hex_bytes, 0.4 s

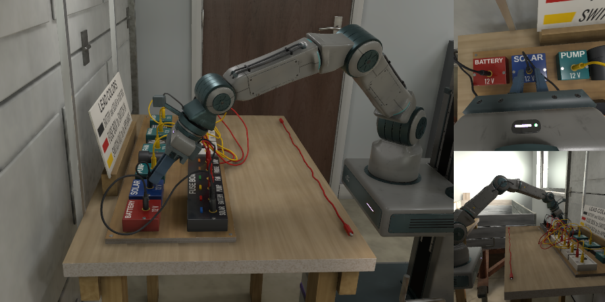R -143 417 916, -56 83 -5, -8 0 100, 22. Base. Camera 1266, 1 36 93, 100 -3 0

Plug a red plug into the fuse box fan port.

7857B84E785766DA25CD1800800800
